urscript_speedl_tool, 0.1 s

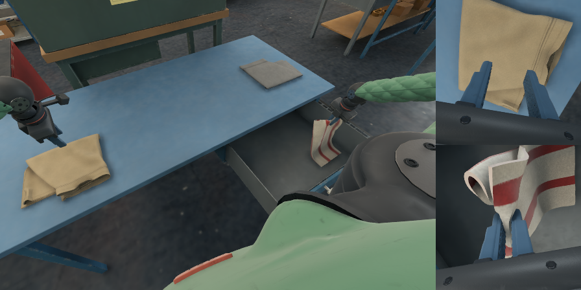R 576 746 724, -9 98 15, 52 18 -83, 9. L -521 514 424, -12 98 18, 52 22 -83, 41. Base. Head -33 52. Camera 1513, 0 79 61, 100 0 0

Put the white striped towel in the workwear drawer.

speedl(in_tool([-0.002, -0.033, 0.057, 0.05, 0.01, 0.00]), a=5) # right
rq_move(237) # right
speedl(in_tool([0.000, 0.000, 0.000, 0.00, 0.00, 0.00]), a=5) # left
rq_move(160) # left
set_base([0.000, 0.000, 0.00])
set_head([0.00, 0.00])
